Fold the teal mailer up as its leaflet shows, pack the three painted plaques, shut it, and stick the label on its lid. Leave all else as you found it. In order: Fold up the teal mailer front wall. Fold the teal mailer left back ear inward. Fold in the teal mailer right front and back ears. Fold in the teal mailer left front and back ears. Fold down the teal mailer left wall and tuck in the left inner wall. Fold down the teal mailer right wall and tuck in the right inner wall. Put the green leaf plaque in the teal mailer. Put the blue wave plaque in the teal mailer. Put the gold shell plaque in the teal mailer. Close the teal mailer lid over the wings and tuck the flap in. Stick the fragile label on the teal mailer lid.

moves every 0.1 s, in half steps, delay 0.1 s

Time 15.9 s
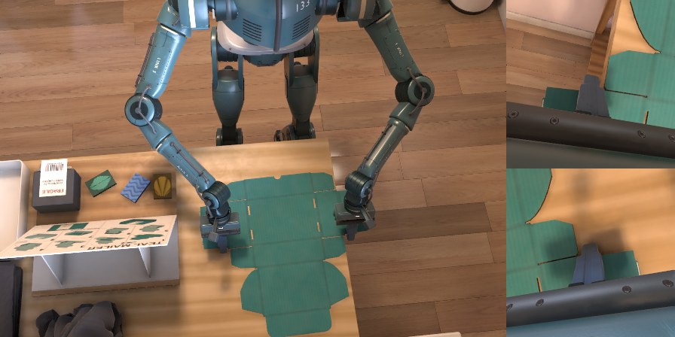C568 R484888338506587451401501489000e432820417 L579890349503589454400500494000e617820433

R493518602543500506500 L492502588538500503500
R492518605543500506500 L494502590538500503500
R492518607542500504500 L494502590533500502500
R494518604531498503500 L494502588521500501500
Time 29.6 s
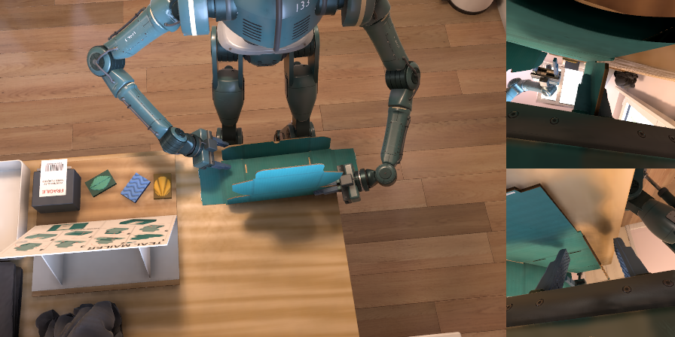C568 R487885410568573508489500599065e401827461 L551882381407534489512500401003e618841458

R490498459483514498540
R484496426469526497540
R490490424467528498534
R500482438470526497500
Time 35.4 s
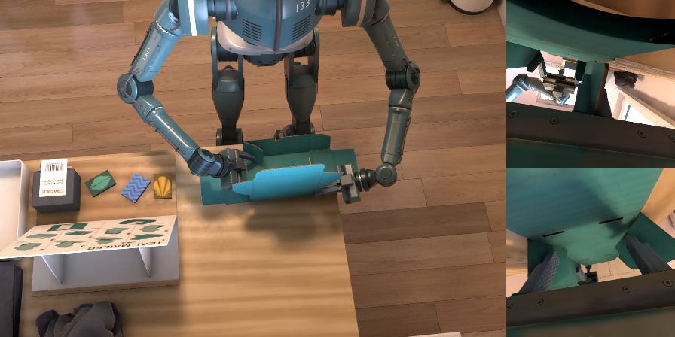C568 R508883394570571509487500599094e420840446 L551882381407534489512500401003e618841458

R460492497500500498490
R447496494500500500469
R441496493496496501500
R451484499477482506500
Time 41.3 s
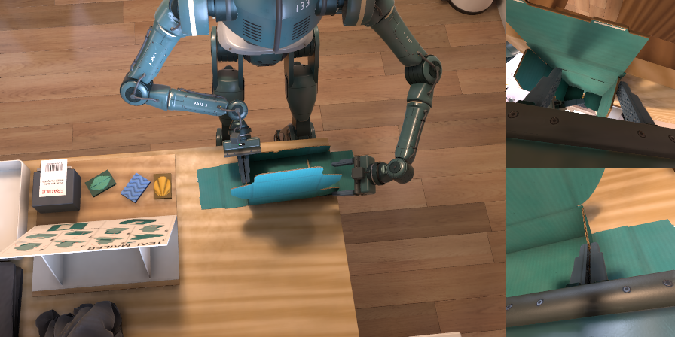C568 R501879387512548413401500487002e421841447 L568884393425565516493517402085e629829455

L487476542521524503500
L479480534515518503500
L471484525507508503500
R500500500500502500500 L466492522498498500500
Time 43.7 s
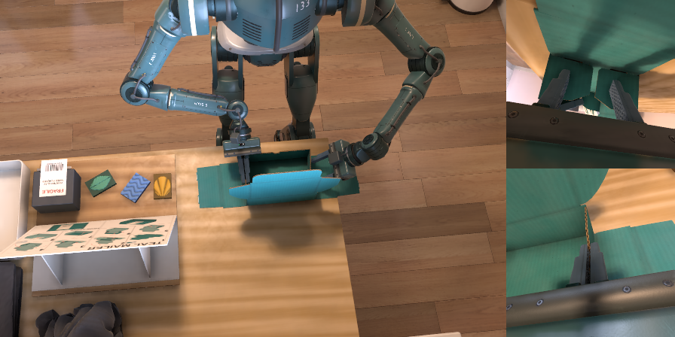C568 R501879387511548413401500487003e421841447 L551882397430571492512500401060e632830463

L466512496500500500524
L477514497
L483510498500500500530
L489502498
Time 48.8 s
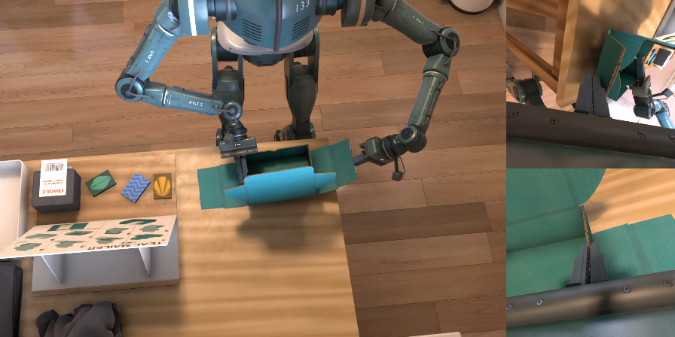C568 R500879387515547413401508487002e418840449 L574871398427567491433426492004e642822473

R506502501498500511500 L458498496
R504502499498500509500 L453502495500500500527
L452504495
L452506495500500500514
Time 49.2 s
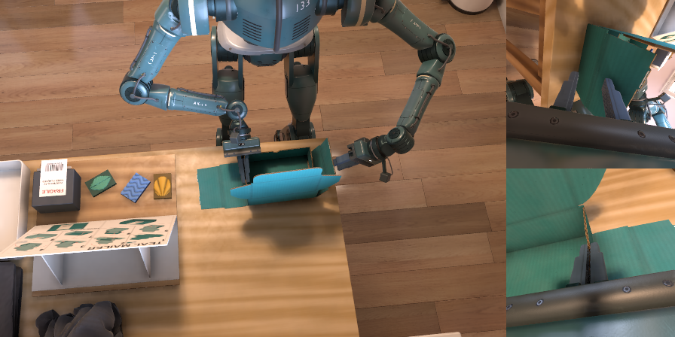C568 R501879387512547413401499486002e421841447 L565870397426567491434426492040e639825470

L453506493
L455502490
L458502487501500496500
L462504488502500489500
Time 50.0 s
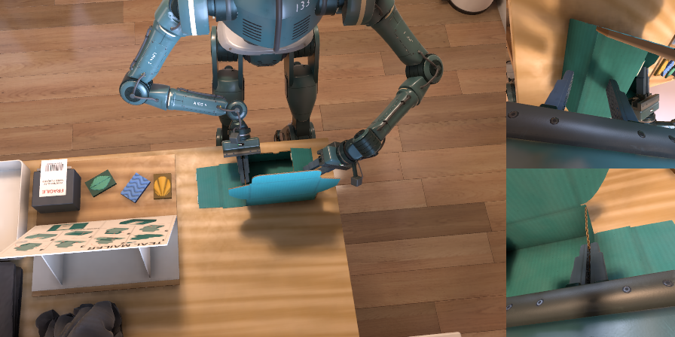C568 R500879386511547413401499487003e421841447 L549873394446584492417445490049e630829456

L499532494472484433500
L503538497464486435497
L506542499460490446500
L508538500459494458492
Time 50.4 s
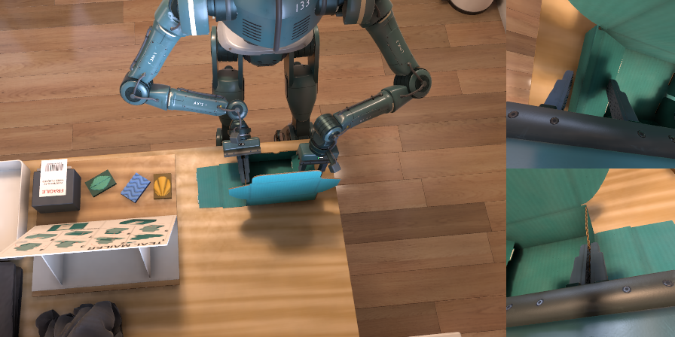C568 R501879387511547413401500487003e421841447 L548879393492594467401487489047e621831447

L511534502463496474500e486520511
L511528502469498489495e502512518
L510518500481500496500
L511508502495502497493
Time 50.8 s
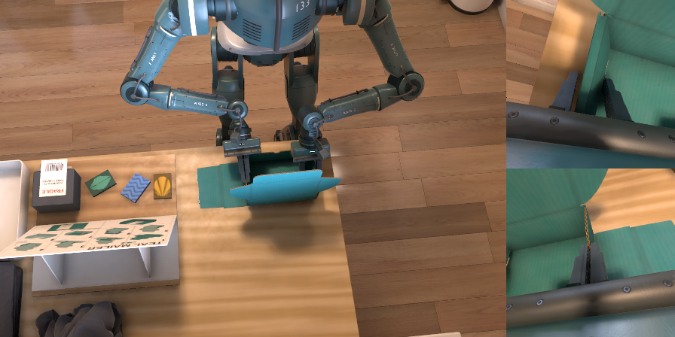C568 R501879387511547412401499487003e422841447 L550886393507582444401499488037e617836449

L515502501500500498500
L519500502500500500493
L521498501
L518496500500500498497
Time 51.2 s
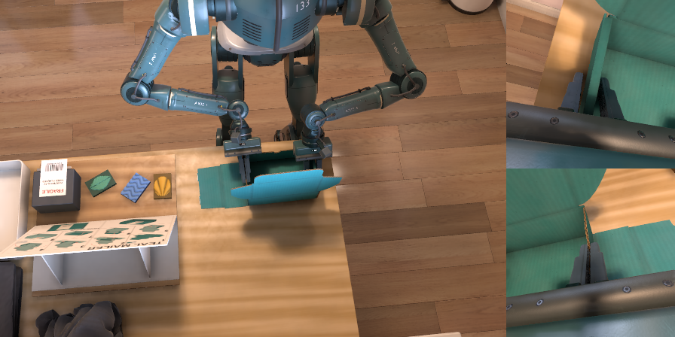C568 R501879387511547412401499487002e422841447 L552885393506582443401499488024e619835450

L518494500
L518494498
L514494497
L510494498500498498478
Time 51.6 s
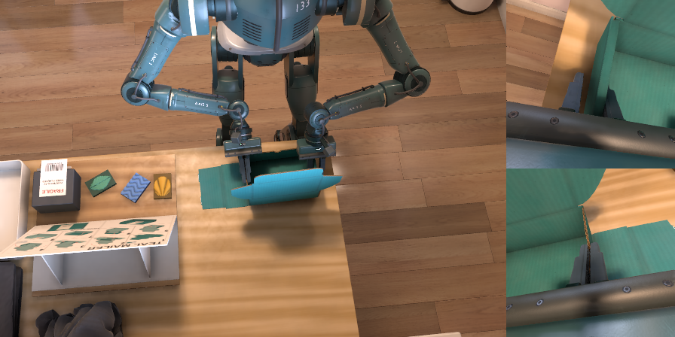C568 R501879387511547412401500487002e422841447 L554884394506582443401499489022e622834451

L501492496
L496492493
L499492494
hold
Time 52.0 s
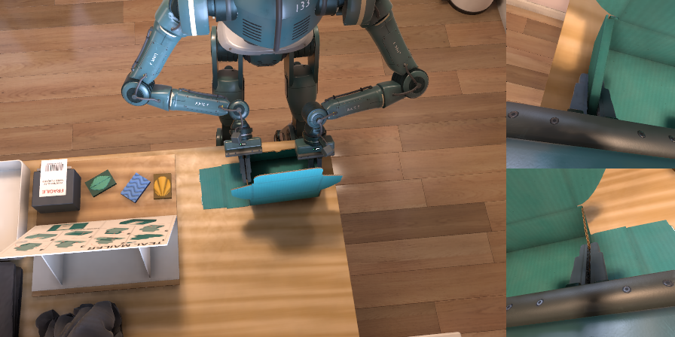C568 R501879386511547412401500487003e422842447 L553883394508582443401501488009e620835450

hold
hold
L501504496499500504506
L501512496
L503518497
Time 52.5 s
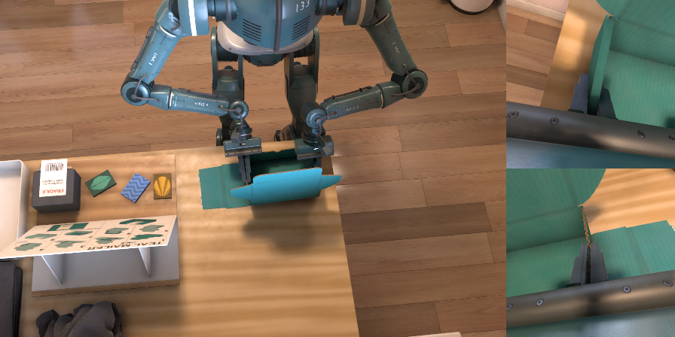C568 R501879386511547412401500487002e422841447 L553884394508582443401501488009e620835450

L505522497
L506526499
L508534498
L508540498501498498506
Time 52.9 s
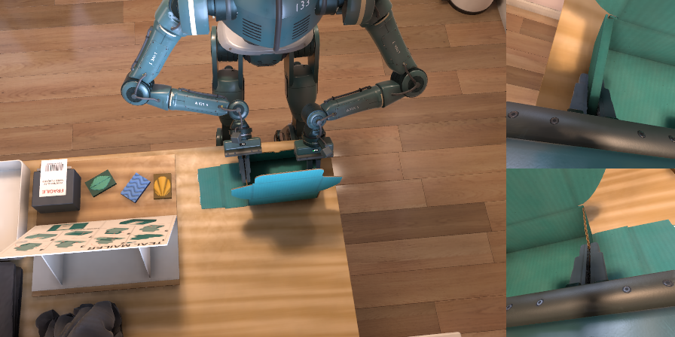C568 R501879387511547412401499487002e422841447 L552886393506582442401499489010e620835451

L508544498
L508548498
L509548496
L509548496
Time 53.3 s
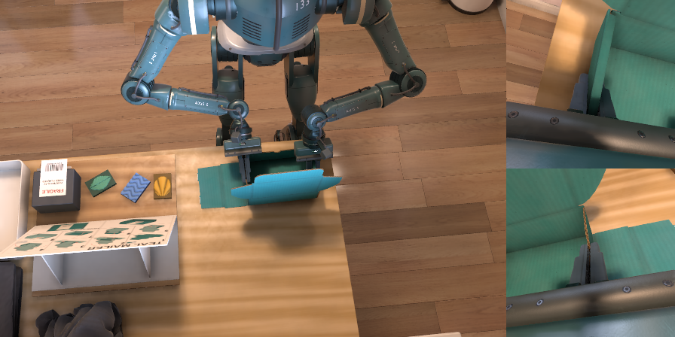C568 R501879387511547412401499487002e422841447 L552887394506583445401500489010e619836451

hold
hold
L505518495493498497510e500502502
R498502499502498500519 L503496495493498497503e501496496
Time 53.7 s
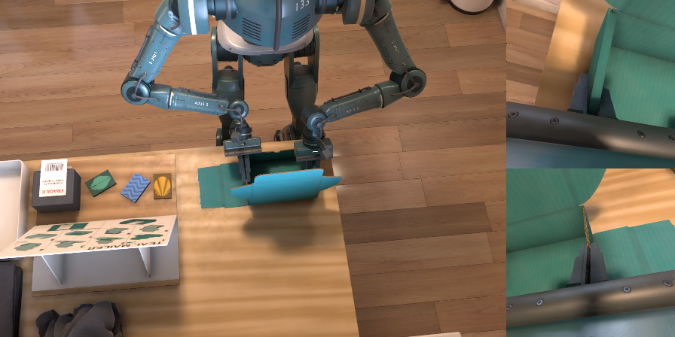C568 R501879387511547412401499487002e422841447 L552887394506584446401500489010e619836451

L501490494
R500498498
hold
R500496500504500501508 L500498498
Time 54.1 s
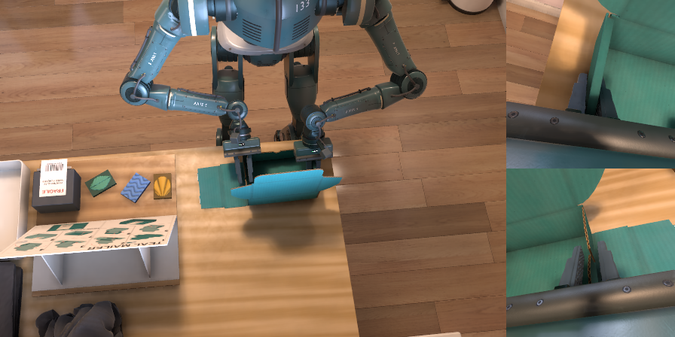C568 R501879387512548413401499487021e421841447 L552886393507582444401500488013e619835450

R498474509528502504500
R494452518553502508470 L500500500500500500487
R488454519567498507500e505482468 L500500500
R481466515573494503500e511500487
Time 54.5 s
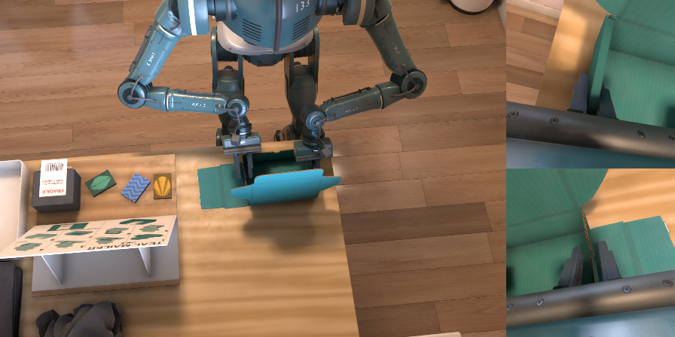C568 R500872389508570429401499488019e421838443 L552886393507582443401500488009e619835450

R461480499571490496500e500498498
R438492482567488488500e474474494
R423504471561488473500e451460501 L501500498
R418512464554490458500e448464516 L501502494
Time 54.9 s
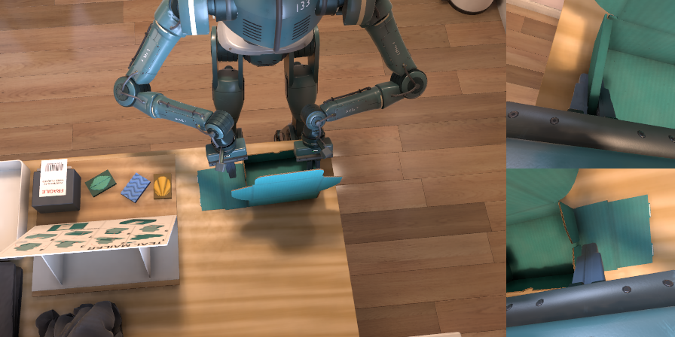C568 R489869387517595475402513483000e420836441 L552886393507582443401500488009e620835450

R415524463543492449500 L501502485
R415532461534494443500 L501500479
R415544469524496443500 L504502474
R421556478515498449500 L503502470
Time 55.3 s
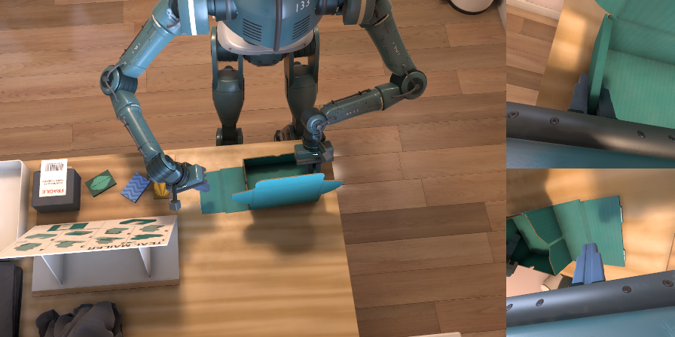C568 R469874378555584505417555488000e411830445 L552886390507582443401500488009e619835449

R446548488508500465500 L503502479
R478522495503500485500 L502502489
hold
R502500501
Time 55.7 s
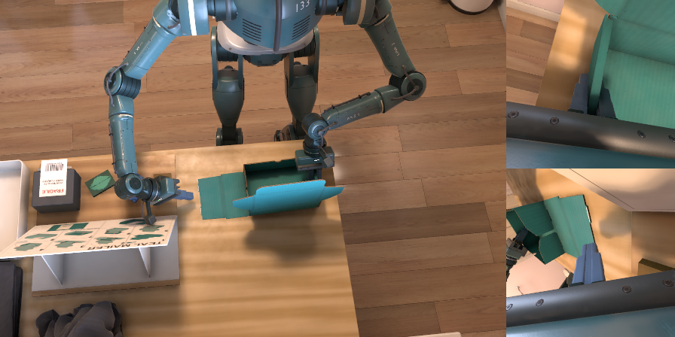C568 R460882376572569510431572491000e413833445 L553886386507582443401500488009e618834448

hold
R501508496 L502502500499498504500
R500518490501500498500 L504502501499498513500
R502522489501498496500 L504502501496500519500
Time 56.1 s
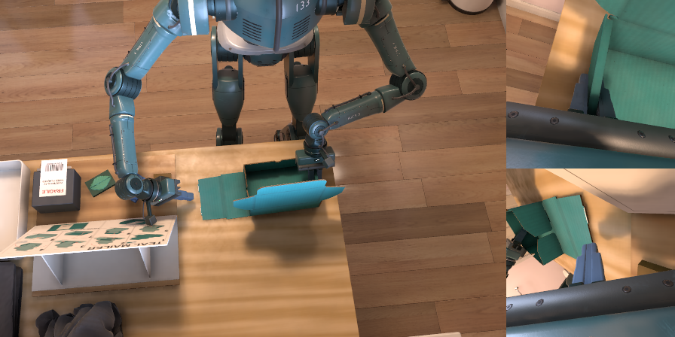C568 R460883376571569510431572491000e413833445 L553886386505582443401497488009e619834448

R504522491501498496500 L504502499497500521500
R507516494 L504502499496500519500
R507510496500500498500 L504502499498500517500
R525506500 L502500500498500511500
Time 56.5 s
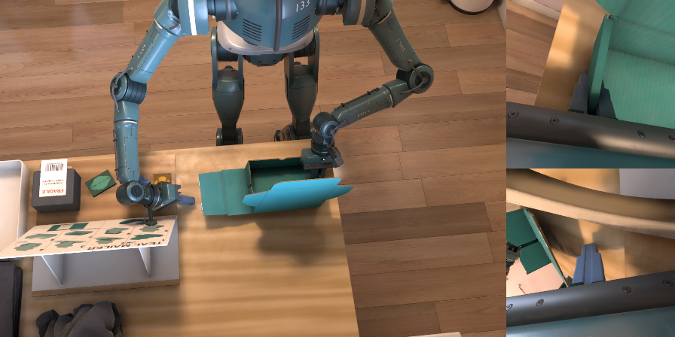C568 R461887374573567511433574491000e417834442 L554886386493581441402482488009e624833453

R553502506
R556484509
R536456506
R523440503 L498502500500500498500
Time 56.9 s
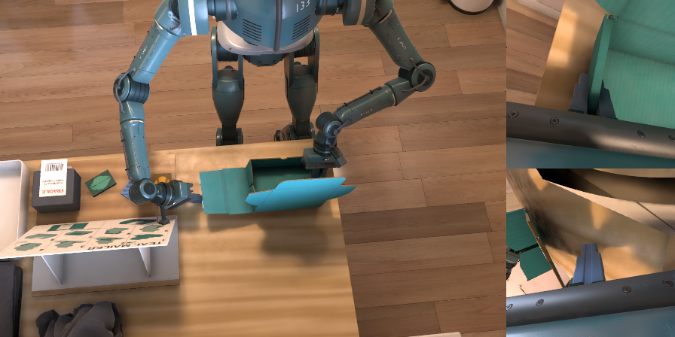C568 R471884375573567511434574490000e419836443 L554886386490580441403480488009e625833454

R524436505 L498502500500500492500
R530446505 L498502500501500487500
R534462504500500500515 L496502499502500483500
R536478504 L496502499502500483500
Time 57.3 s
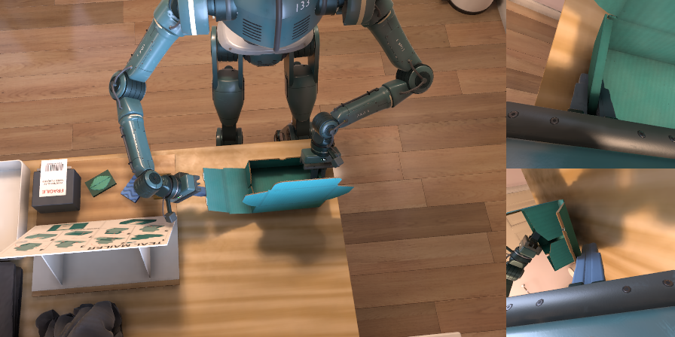C568 R476872376573567510433574490000e416834443 L554886386496581442402486488009e624833453

R536490506500500498529 L496502501503500485500e482502477
R540496505 L496502501501500487500
R545498506500500500526 L496502501502500489500
R547500507 L498502500501500494500
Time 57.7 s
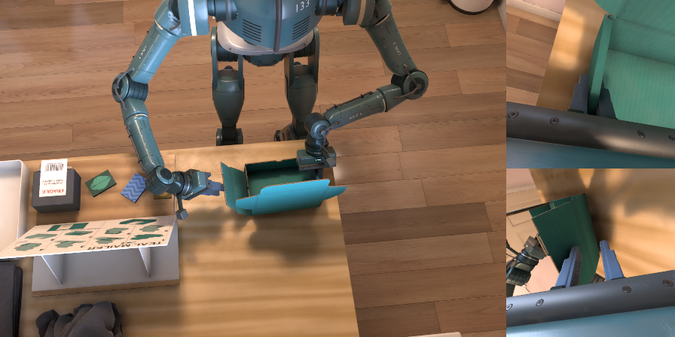C568 R485870377574567510434574490033e418836442 L553886386505582443401498487009e620834448

R549506507500498500513
R548506505
R548502503
R546502502500502502500
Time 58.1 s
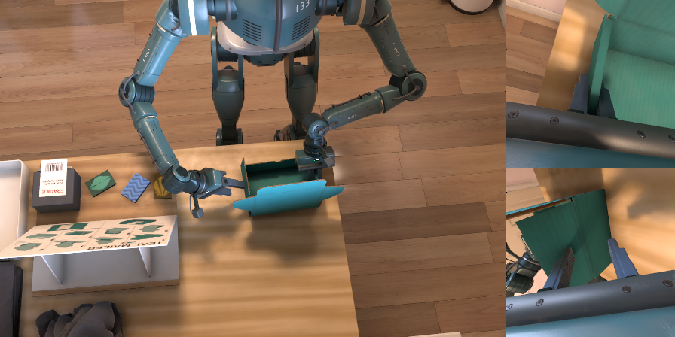C568 R496870379573567511434574490050e422838441 L553886386507582443401500488009e619834448

R541502499499502506500
R534506498498500519500 L498502499500502500500
R527510500495498538500
R518518500486504553500
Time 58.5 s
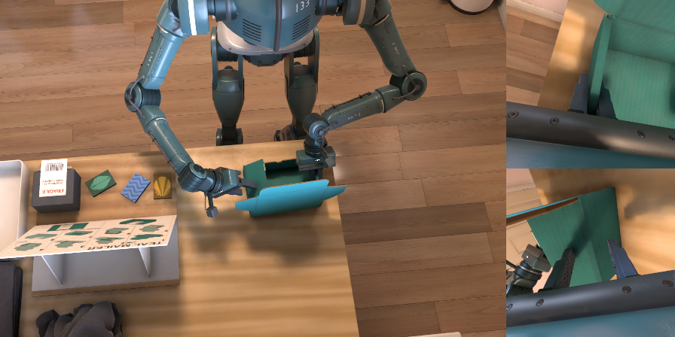C568 R503871378565575510426566489050e427839437 L554886386508582443401500487009e619834448

R511524495473512558500
R505530495460514557500
R499534496449514555496
R497536497447512545500 L496502501
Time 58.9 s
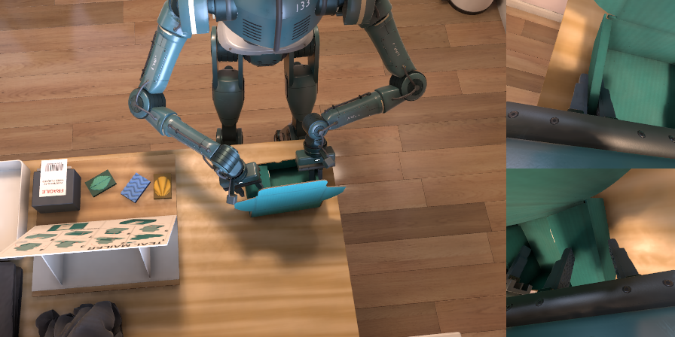C568 R505876378528595485405526485050e431836432 L553886386508582443401500487009e618834448

R496538499448508533495
R492536500455504519500
R491532498463502507495
R489524498476500502500
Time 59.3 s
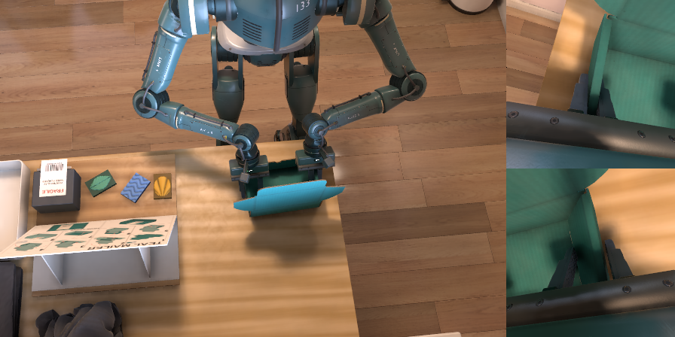C568 R505883377508586449401501486038e433840435 L553886386507582443401500487009e618834448

R487514499492500500493
R485504497
R483498496500500502493
R481496496
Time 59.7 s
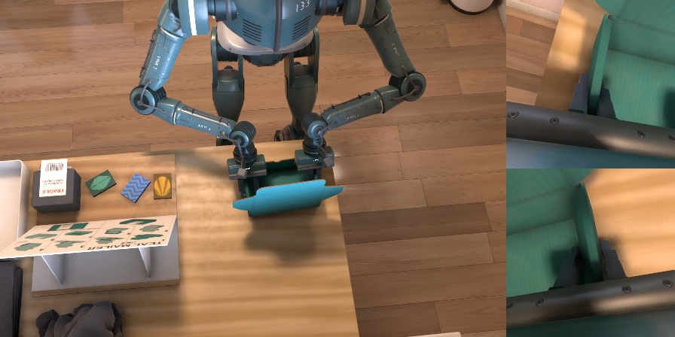C568 R503885378509582443401501485028e430842439 L552886386507582443401500488009e618834447

R476496495500502502494e481486498
R474496494500502502500
R473496492
R475496491
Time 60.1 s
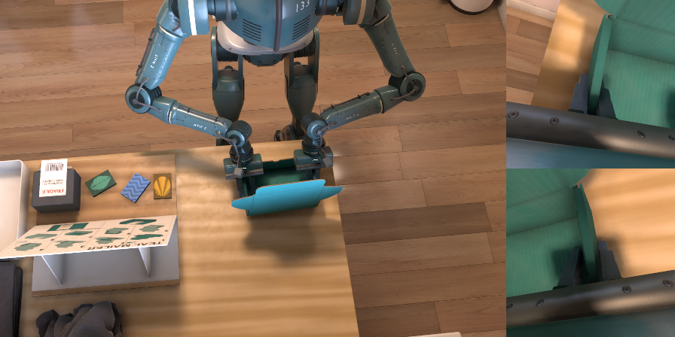C568 R501884378511582444401502485024e427840439 L551886386505582443401498488009e618834447

R480496492499502504476
R488494495
R499494496
R501492496
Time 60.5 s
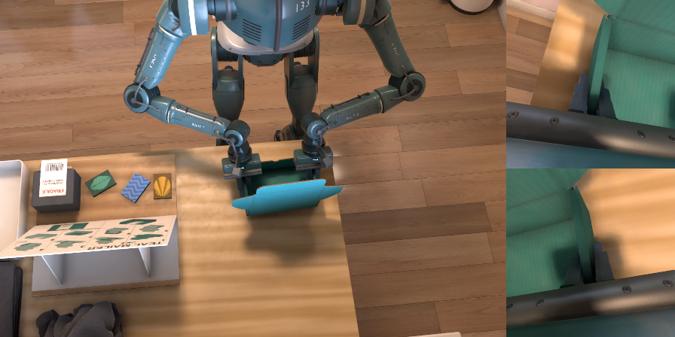C568 R501883377510582443401502485012e426839439 L551886386505582443401498488009e618834448

R499492496
hold
hold
hold
R497494497
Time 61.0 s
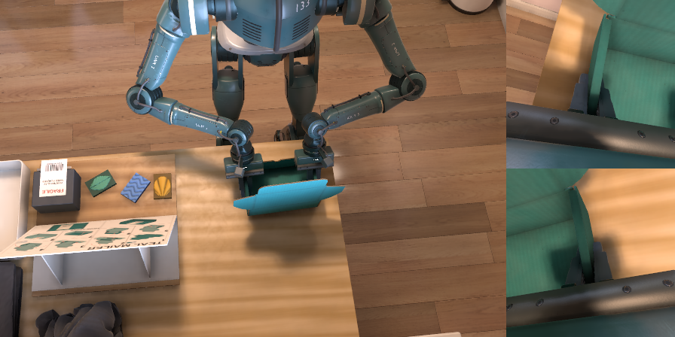C568 R501883377508582443401499486010e428840438 L552886386505582443401498488009e618834448

R497492497
R497490497
hold
hold
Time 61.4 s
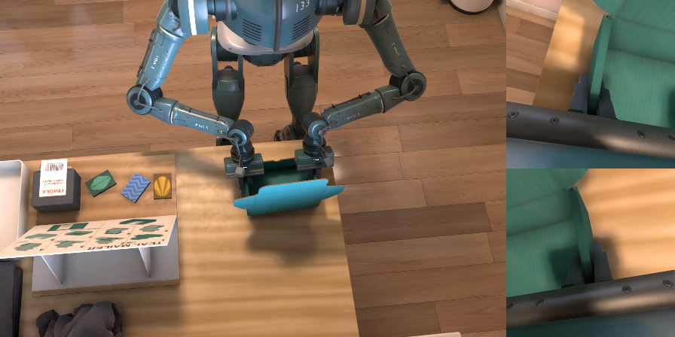C568 R501882377507582443401498486010e428840438 L552885386505582443401498488009e618834448

hold
R498504499501500496506
R498512499
R495520497
R495524497
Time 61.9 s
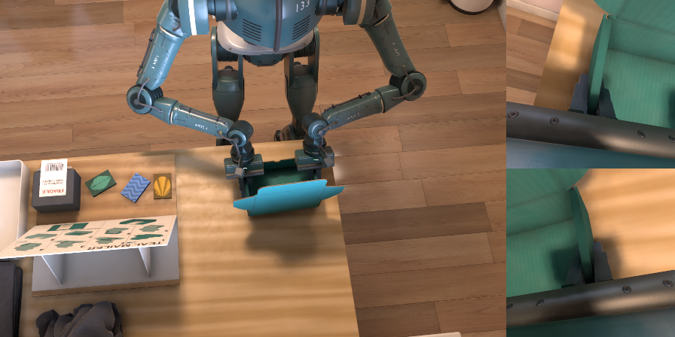C568 R502884377509582443401500485010e428840438 L552886386506582443401499488009e618834448

R493528497
R494536499
R494542499503502503506
R494546499
